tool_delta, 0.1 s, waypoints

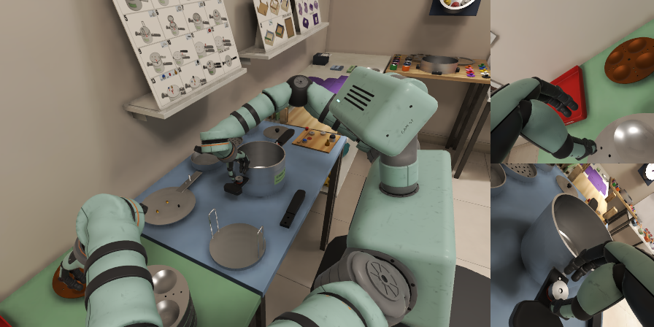R -54 559 763, 1 100 -1, 62 0 79, 37, tips 12 15 105, 20 64 106, 5 64 105. L -310 469 316, 0 100 0, 100 0 -8, 44, tips 12 -11 105, 17 -67 105, 3 -68 105. Base. Camera 685, -3 56 83, 100 5 0

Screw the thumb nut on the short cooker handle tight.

R500499500500500471499t500500500i500500500m500500500 L500500500500499501499t500500500i500501500m500501500 B500500501
